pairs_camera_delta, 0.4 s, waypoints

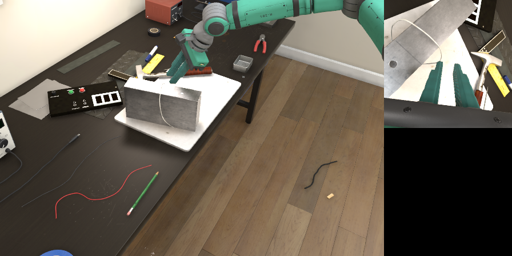R -67 -175 1208, -49 49 72, -33 -87 37, 21. Camera 1585, 6 -74 -67

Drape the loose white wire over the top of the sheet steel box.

position x=+11 y=-32 z=-22 rotation rx=-0.2 ry=+0.3 rz=+0.0 grip=+3
